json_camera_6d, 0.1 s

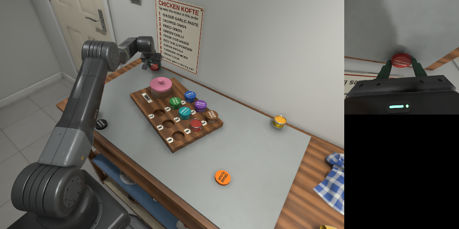R -105 -294 1222, 11 26 96, -97 -16 16, 55. Base. Camera 701, 0 -70 -71
{"arm": {"position": [-0.105, -0.294, 1.222], "rotation": [-0.196, 0.952, -0.237, -0.975, -0.162, 0.155], "gripper": 0.055}, "base": [0.000, 0.000, 0.000]}

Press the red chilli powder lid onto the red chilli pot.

{"arm": {"position": [-0.105, -0.304, 1.211], "rotation": [-0.196, 0.952, -0.236, -0.974, -0.162, 0.155], "gripper": 0.043}, "base": [0.000, 0.000, 0.000]}
